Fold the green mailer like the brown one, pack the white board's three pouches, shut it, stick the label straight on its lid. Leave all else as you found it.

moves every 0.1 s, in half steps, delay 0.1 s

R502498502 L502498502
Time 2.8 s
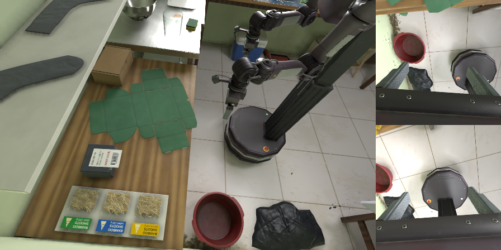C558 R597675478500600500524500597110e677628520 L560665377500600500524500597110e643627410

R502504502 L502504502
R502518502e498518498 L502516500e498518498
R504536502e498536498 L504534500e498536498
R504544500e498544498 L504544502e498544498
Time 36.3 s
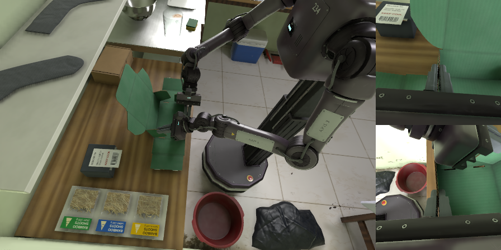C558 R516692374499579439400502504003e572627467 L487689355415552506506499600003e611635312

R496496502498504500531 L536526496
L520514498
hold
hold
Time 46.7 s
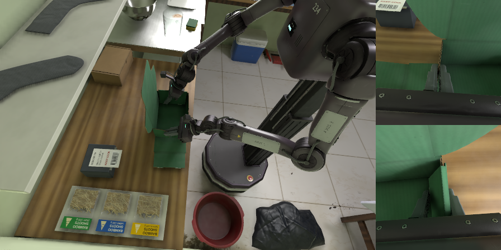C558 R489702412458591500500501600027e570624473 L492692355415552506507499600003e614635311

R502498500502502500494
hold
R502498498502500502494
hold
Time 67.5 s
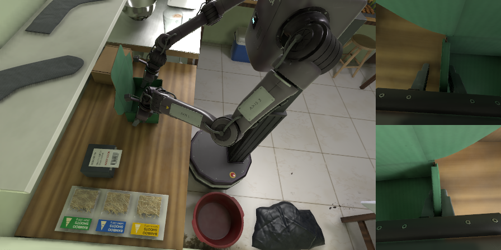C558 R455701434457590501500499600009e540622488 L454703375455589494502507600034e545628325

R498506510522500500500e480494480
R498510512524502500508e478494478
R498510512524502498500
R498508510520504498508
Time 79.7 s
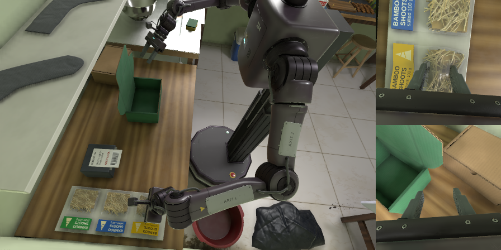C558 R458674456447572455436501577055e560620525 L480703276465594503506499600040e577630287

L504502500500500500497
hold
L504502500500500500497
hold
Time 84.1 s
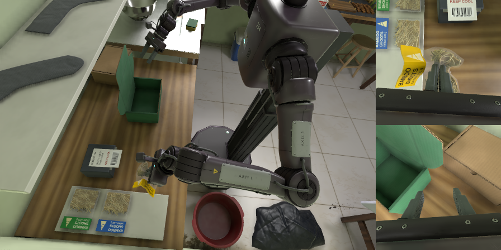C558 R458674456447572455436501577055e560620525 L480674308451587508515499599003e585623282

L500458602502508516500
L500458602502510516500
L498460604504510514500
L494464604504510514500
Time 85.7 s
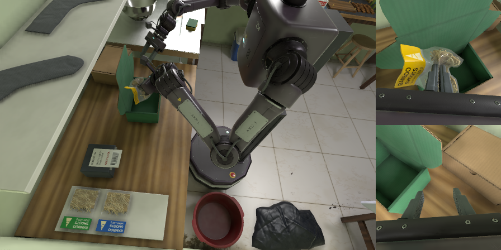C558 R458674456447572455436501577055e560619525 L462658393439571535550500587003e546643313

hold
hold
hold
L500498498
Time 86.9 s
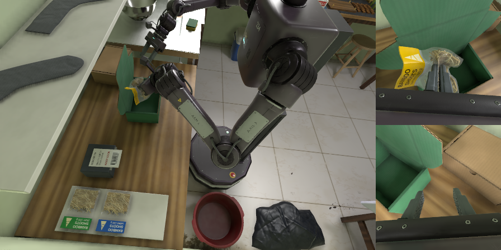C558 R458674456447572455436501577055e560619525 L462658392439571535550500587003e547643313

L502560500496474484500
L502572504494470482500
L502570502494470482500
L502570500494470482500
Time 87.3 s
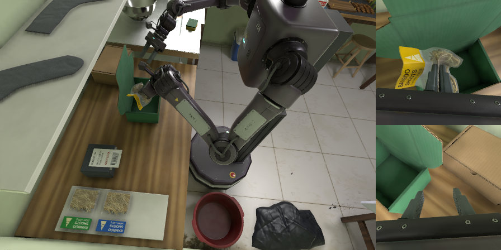C558 R458674456447572455436501577055e560620525 L462671392442579522533499594002e546647321

L504566504494472482500
L504548524496478488500
L504530544498488494500
L502526554498494496500
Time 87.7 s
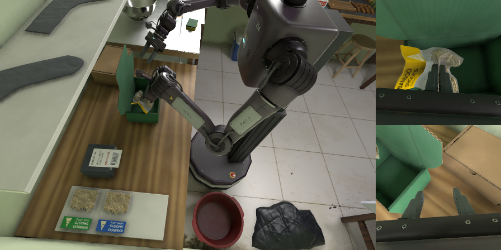C558 R458674456447572455436501577055e560619525 L462684398449586508515500599002e544649330

L500530554498494494500
L502538548500494492500
L502546542500494492500
L502556530500492490500
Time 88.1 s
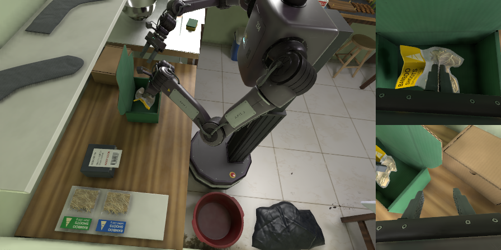C558 R458674456447572455436501577055e560619525 L462693409454589504510500600002e539648338

L502556518500490490533
L502536506
L502510502
hold
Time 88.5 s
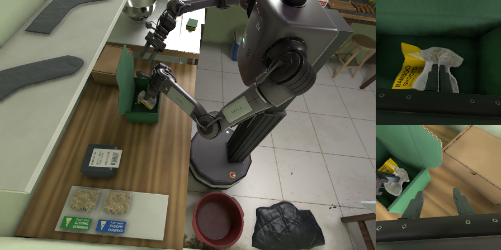C558 R458674456447572455436501577055e560619525 L462701412458591502505500600011e538647341

hold
hold
L502492498500502502500
L504454496502508512500e496494478
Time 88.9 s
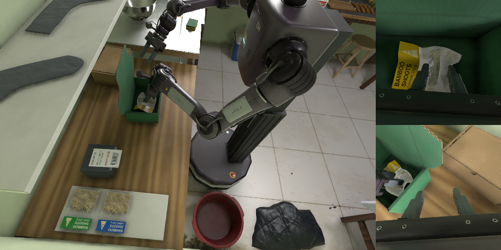C558 R458674456447571455436501577055e560620525 L462701412457590502506500600035e538647341

L506414492504516522520e498490454
L506400478504516526500
L506408460502512526500
L506432434502506518500
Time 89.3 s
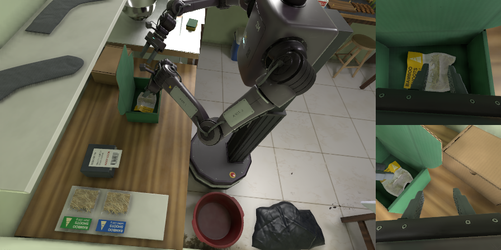C558 R458674456447571455436501577055e560620525 L463684408444582509516499599036e539645328

L506458412502498512500
L506476400500492508500e534488432
L504484396500490504500e534486436
L504488396500490502500e538484440
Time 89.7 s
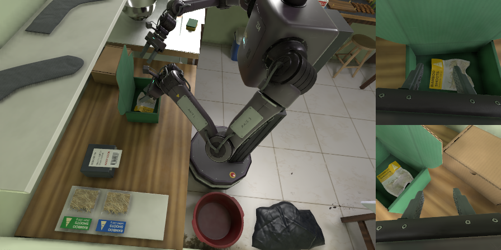C558 R458674456447571455436501577055e560620525 L464675389437577509514500599055e547643313

L506490394500488504500e542478438
L506490396500488504500e540472436
L504492396500490502500e538466440
L500494394500492502500
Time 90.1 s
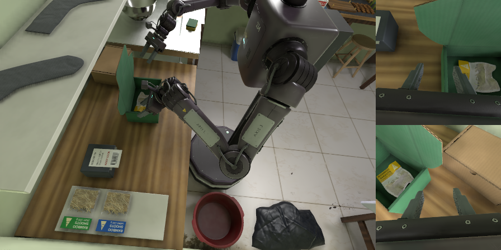C558 R458674456447571455436501577055e560620525 L464673367435576504506500600055e556637298

L498496396500492500500
L496500396500494498500
L496504396500496498500
L494508398500496498500
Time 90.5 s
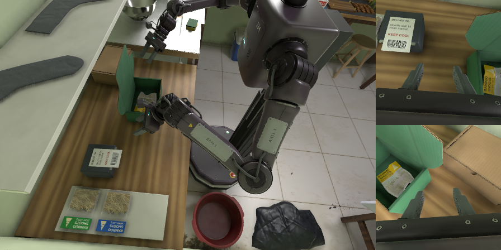C558 R458674456447572455436501577055e560620525 L463673341435576500500500600055e565627287

L492508398500498496500
L490510398500498496500e516456474
L488512400500500496500
L488512400500500496500
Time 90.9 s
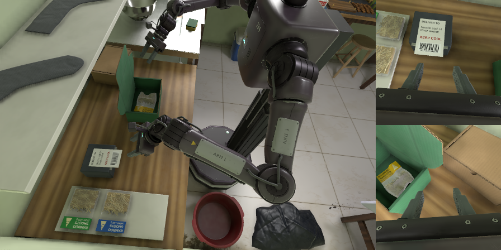C558 R458674456447572455436501577055e560620525 L460675321437578500499500600055e570617280

L490510398500498494500
L492510400
L490510400500498496500
L490514400498498494500
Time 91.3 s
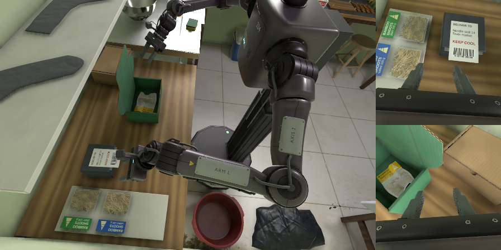C558 R458674456447572455436501577055e560620525 L457678299440580499498499600055e571613278

L490522406
L494548428500500496500
L498566452
L500548480
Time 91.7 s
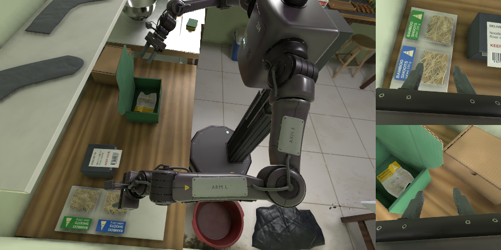C558 R458674456447572455436501577055e560620525 L454686281443582499498500600055e568616280

L502514496
hold
hold
L502498502
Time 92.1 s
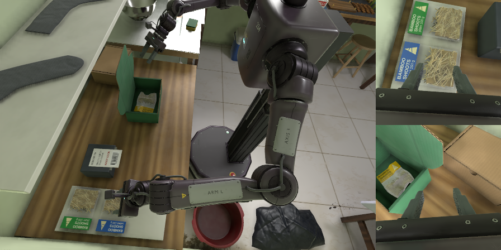C558 R458674456447572455436501577055e560620525 L454691279443582499498500600055e568617281

hold
L502498502
L502496504
hold
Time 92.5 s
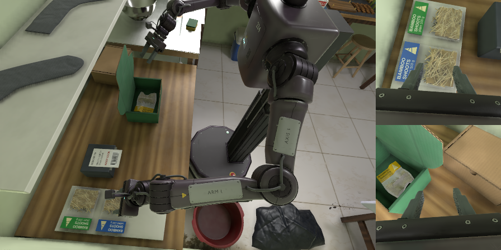C558 R458674456447572455436501577055e560620525 L454691279443582499498500600055e568617281

hold
L502498502
hold
L496510500500504500500
L484532498500510500500
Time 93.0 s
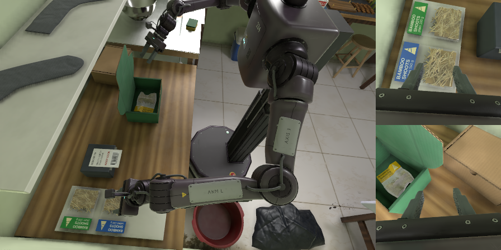C558 R458674456447572455436501577055e560620525 L454691279443582499498500600055e567618281

L478544496500512500500
L482542496500510500500
L490532498
L498522500500502502500
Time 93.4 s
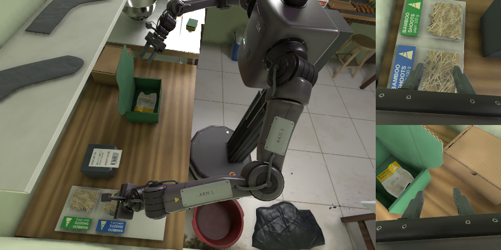C558 R458674456447572455436501577055e560620525 L449700278443582504506500600055e561623286

L504514502
L504508502
hold
hold
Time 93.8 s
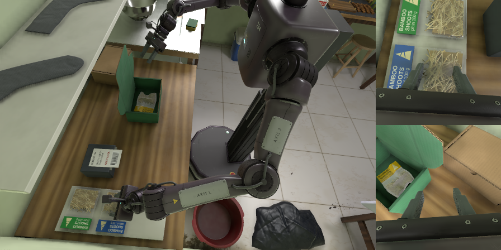C558 R458674456447572455436501577055e560620525 L449702278442582504507500600055e561624286

L504502502498500498497
hold
L504502500500500500500
hold
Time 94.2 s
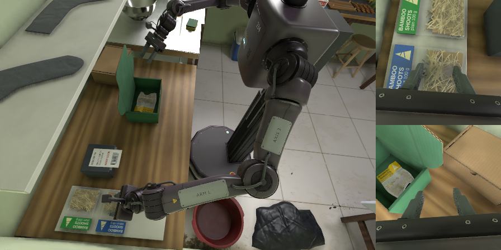C558 R458674456447572455436501577055e560620525 L449703278443582504507500600052e561624286

L504500500500500500497
hold
L502500502500500500497
hold
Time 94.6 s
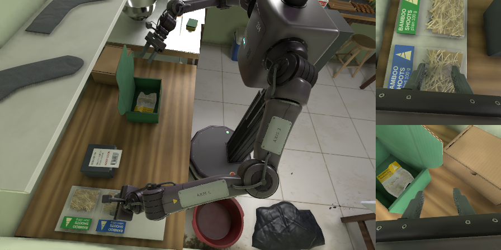C558 R458674456447572455436501577055e560620525 L449703278442582504507500600047e561624286

L504500500500500500497
hold
L504500500498498498497
hold
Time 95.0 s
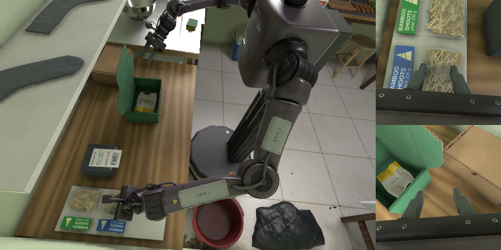C558 R458674456447572455436501577055e560620525 L449703278443582504507500600042e561624286

L502500502500500500497
hold
L502500500500500500497
hold
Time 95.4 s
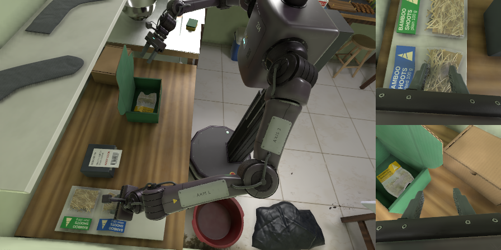C558 R458674456447572455436501577055e560620525 L449703278443582504507500600037e561624286

L502500502500500500497
hold
L502500500500500500497
hold
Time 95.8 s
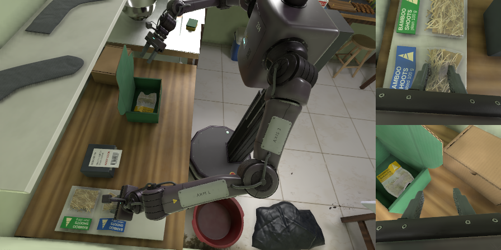C558 R458674456447572455436501577055e560620525 L449703278443582504507500600032e561624286

L502500502500500500497
hold
L502500500500500500497
hold
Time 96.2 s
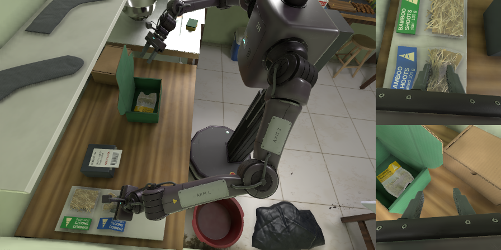C558 R458674456447572455436501577055e560620525 L449703278443582504507500600028e560624287

L502500502500500500497
hold
L504500502498500500497
hold
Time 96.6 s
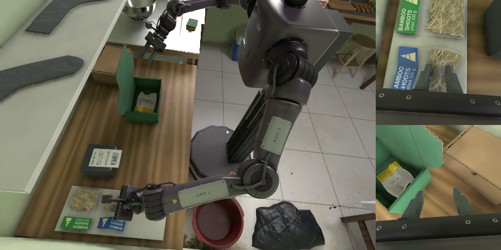C558 R458674456447572455436501577055e560620525 L449703278443582504507500600024e561624286

L502500500500500500497
hold
L504500502500500500497
hold
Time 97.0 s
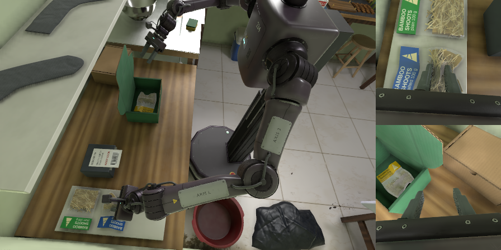C558 R458674456447572455436501577055e560620525 L449702278442582504507500600020e561624286

L502500500500500500497
hold
L504500502500500498497
hold
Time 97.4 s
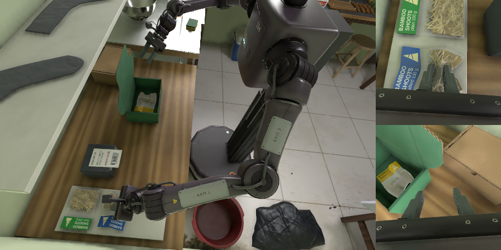C558 R458674456447572455436501577055e560620525 L449702278442582504507500600016e561624286

L502502502500500500497
hold
L504500500500500500497
hold
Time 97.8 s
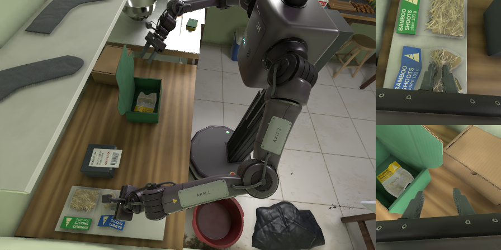C558 R458674456447572455436501577055e560620525 L449702278443582504507500600012e561624286

L502500502500500500497
hold
L502500500500500500497
hold
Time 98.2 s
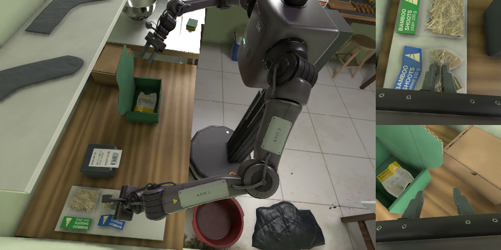C558 R458674456447572455436501577055e560620525 L449702278442582504507500600008e561624286

L502482504
L502444508
L502414510500498500497
L502406510e506462480
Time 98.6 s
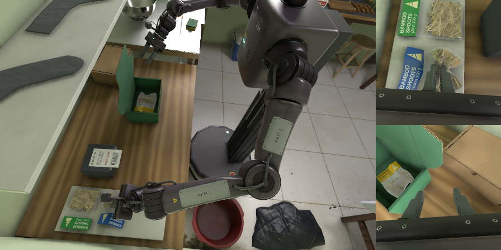C558 R458674455447572455436501577055e560620525 L449695279443582504507500600003e563620284

L504406512
L502406512
L502408522500502500500
L506412534500504502500
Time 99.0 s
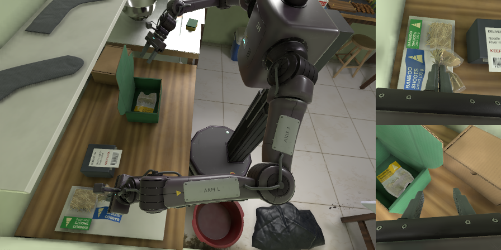C558 R458674456447572455436501577055e560619525 L449675282443582503506500600002e564612280

L510420552502504504500
L514436572502506504500
L518456590500508504500
L520476602500508504500
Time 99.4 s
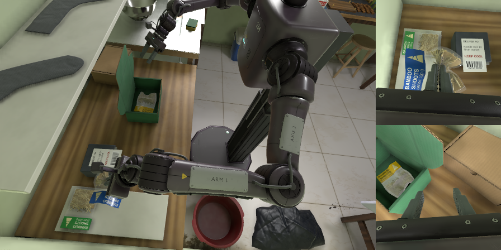C558 R458674456447572455436501577055e560619525 L451660294441580506510500599003e566609278

L520490606502508506500
L520496608502510506500
L522498606502510506500
L522498608502510506500
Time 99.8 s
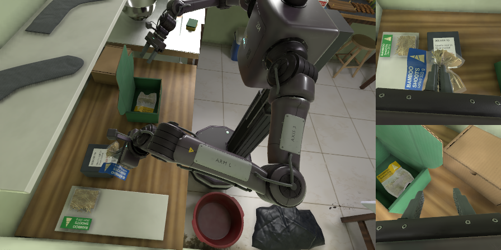C558 R458674456447572455436501577055e560619525 L456658318438578510517500599003e566612279

L520498608502510506500
L518496608502512508500
L514498608502514510500
L512498608504514510500
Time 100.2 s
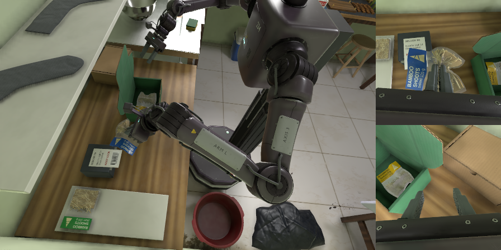C558 R458674456447572455436501577055e560619525 L460658344435574518526500597003e562620283

L510498610504514510500e470538530
L506498610504516512500
L502498610506518514500
L502498610508520516500
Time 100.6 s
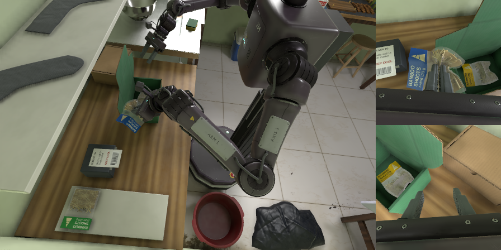C558 R458674456447572455436501577055e560620525 L461658368432567528537499593003e557628291

L502498610506520516500
L502498610506518516500
L502498584506514512500
L502498538
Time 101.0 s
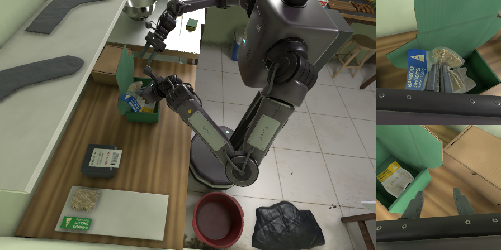C558 R458674456447572455436501577055e560619525 L462658390430559539549500587003e554636299

L502496506502502504500
hold
hold
L502498498500500500500
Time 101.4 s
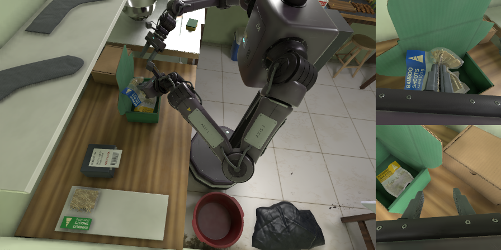C558 R458674456447572455436501577055e560619525 L462658392429557541550500587003e554637299

hold
hold
hold
L504498498
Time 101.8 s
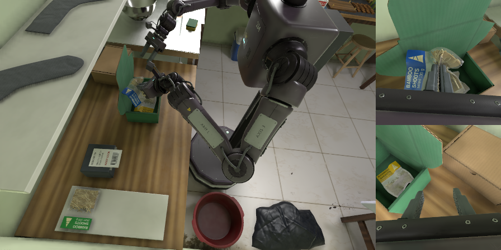C558 R458674456447572455436501577055e560619525 L462658392429557541550500587003e554637299

L504498496
hold
hold
hold
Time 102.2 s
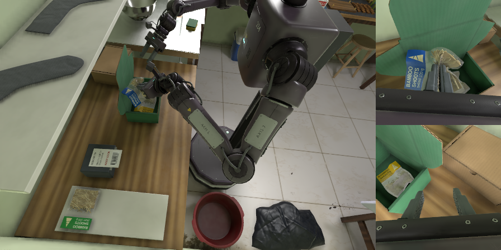C558 R458674456447571455436501577055e560619525 L462658392429557541550500587003e554637299

hold
hold
hold
L502528500498486496500
L502560502496472490500e494522526
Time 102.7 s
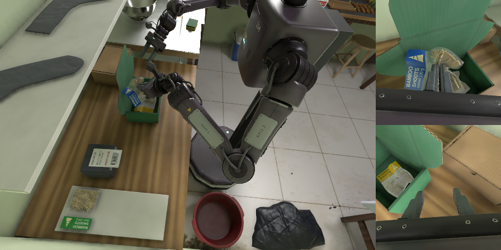C558 R458674456447572455436501577055e560619525 L462660392428558538546500589003e554638300

L502574504496468488500
L502570504496468490500
L504566506496470490500
L504558514498474492500
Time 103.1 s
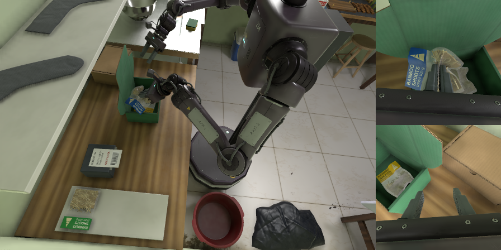C558 R458674456447572455436501577055e560619525 L462676393427566518524500597003e552642307

L504540534498482494507
L502524550498490494500
L500522556500494494500
L502532552500494492500
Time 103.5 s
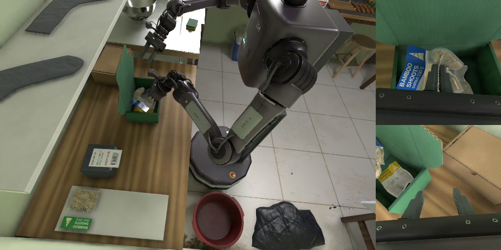C558 R458674456447572455436501577055e560619525 L462684403429570510514500599004e545645318

L502540542498494482500
L500546532498494472500
L502552522498492468500
L504550514498492470531
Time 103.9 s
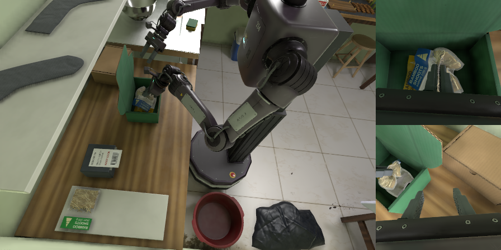C558 R458674456447572455436501577055e560619525 L461694411442582505509500600004e546652334

L504530506498496482500
L504510500500498494500
hold
L504490496502502502500
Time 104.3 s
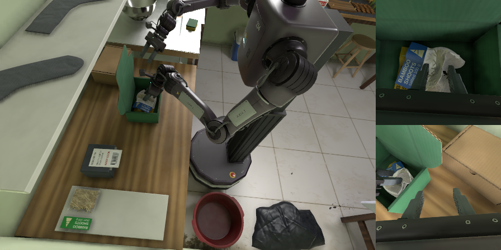C558 R458674456447572455436501577055e560619525 L462698412449586503507500600035e548653340

L506450494502508508500
L508412490502516516520
L508404466502514520500
L510418440502508518500
